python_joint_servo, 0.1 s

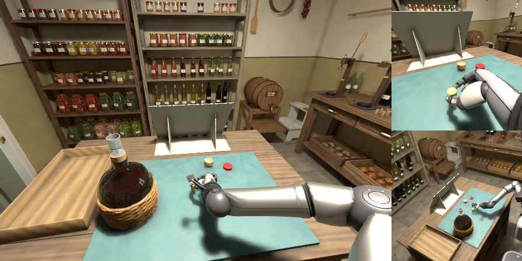R joints 115 50 53 119 28 55 -17, 580 -102 68, 56 55 -61, 69 -72 -1, 8, tips 13 25 104, 13 54 105, 6 37 58, -8 34 52. Torso joints 656. Base. Camera 140 -20 536, 86 -17 -48, -19 -98 0
arm.servo_j([2.009, 0.877, 0.923, 2.072, 0.482, 0.964, -0.294])
arm.gripper.move(0.008)
arm.move_thumb(0.013, 0.025, 0.104)
arm.move_index(0.013, 0.054, 0.105)
arm.move_middle(0.006, 0.037, 0.058)
arm.move_ring(-0.008, 0.034, 0.052)
torso.move(0.656)
base.move(0.000, 0.000, 0.000)

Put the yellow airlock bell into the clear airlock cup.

arm.servo_j([2.143, 0.835, 0.966, 2.075, 0.684, 0.964, -0.399])
arm.gripper.move(0.000)
arm.move_thumb(0.013, 0.030, 0.103)
arm.move_index(0.014, 0.050, 0.103)
arm.move_middle(0.006, 0.037, 0.056)
arm.move_ring(-0.008, 0.034, 0.051)
